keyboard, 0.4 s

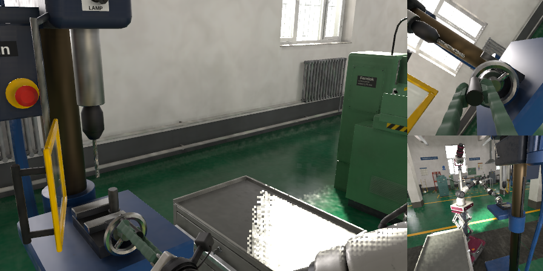R -142 396 633, -60 -1 80, 56 72 42, 17. Camera 1612, 0 30 96, 100 0 0

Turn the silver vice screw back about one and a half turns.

> a17 f21 s13 i27 l36 x8
